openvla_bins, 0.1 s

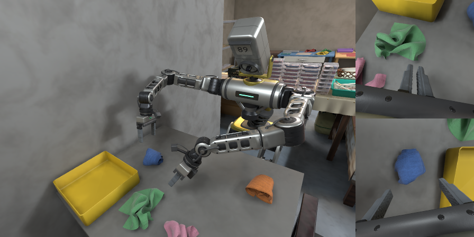R -161 96 921, -1 96 29, -45 25 -86, 100. L -21 262 713, -56 75 35, 40 -12 91, 10. Base. Camera 637, -8 -89 -45

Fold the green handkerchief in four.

128 128 128 128 128 128 232 128 129 128 128 128 128 24 128 128 128
